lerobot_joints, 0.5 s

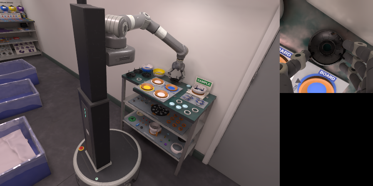R joints -33 86 -59 84 74 71 -24, 699 -15 56, 13 11 -98, 65 -76 0, 75, tips 0 -49 176, 30 44 178, 0 50 178, -30 44 178. Torso joints 929. Base. Camera -406 -824 674, 55 65 -53, 79 -60 9
{"j1.pos": -33.0, "j2.pos": 86.2, "j3.pos": -59.4, "j4.pos": 84.1, "j5.pos": 74.0, "j6.pos": 71.1, "j7.pos": -23.9, "grip.pos": 49, "thumb_x.pos": 0.0, "thumb_y.pos": -48.7, "thumb_z.pos": 176.1, "index_x.pos": 30.3, "index_y.pos": 44.2, "index_z.pos": 178.2, "middle_x.pos": 0.0, "middle_y.pos": 49.5, "middle_z.pos": 178.2, "ring_x.pos": -30.3, "ring_y.pos": 44.2, "ring_z.pos": 178.2, "t1.pos": 929.0, "forward.pos": 0.0, "left.pos": 0.0, "turn_left.pos": 0.0}

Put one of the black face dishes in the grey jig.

{"j1.pos": -28.9, "j2.pos": 78.2, "j3.pos": -56.1, "j4.pos": 96.8, "j5.pos": 69.6, "j6.pos": 72.5, "j7.pos": -60.0, "grip.pos": 39, "thumb_x.pos": 0.0, "thumb_y.pos": -43.5, "thumb_z.pos": 176.0, "index_x.pos": 30.3, "index_y.pos": 42.4, "index_z.pos": 178.1, "middle_x.pos": 0.0, "middle_y.pos": 41.9, "middle_z.pos": 178.1, "ring_x.pos": -30.3, "ring_y.pos": 42.4, "ring_z.pos": 178.1, "t1.pos": 929.7, "forward.pos": 0.1, "left.pos": 0.0, "turn_left.pos": 0.0}
